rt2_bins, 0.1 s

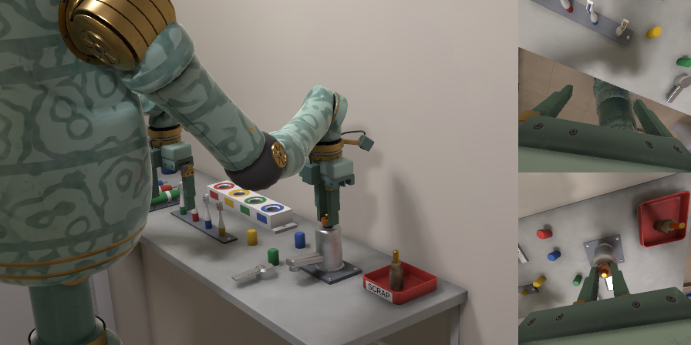R 499 -132 113, 0 1 -100, -17 -99 -1, 22. L 358 171 128, 0 0 -100, 0 -100 0, 110. Base. Camera -538 -1107 669, 63 71 -31, 73 -68 -7

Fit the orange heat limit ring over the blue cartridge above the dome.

0 128 128 126 128 128 128 222 128 128 128 128 128 128 0 128 128 128
